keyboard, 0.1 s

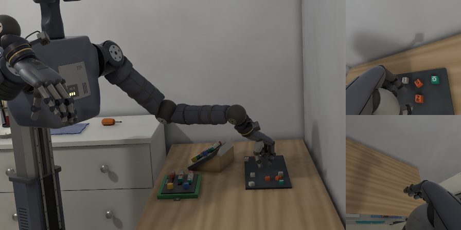R -286 233 1178, 0 100 0, 85 0 -52, 96, tips 15 -12 123, 21 106 124, 4 106 125, -13 107 122, -28 104 102. L 293 605 1888, -2 100 -1, -92 -2 -40, 11, tips 15 -28 125, 15 -65 126, 6 -43 74, -10 -40 66, -21 -39 60. Base. Camera 675, -2 21 98, 100 7 0

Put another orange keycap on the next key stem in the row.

L> d13 f7 s3 q1 x1
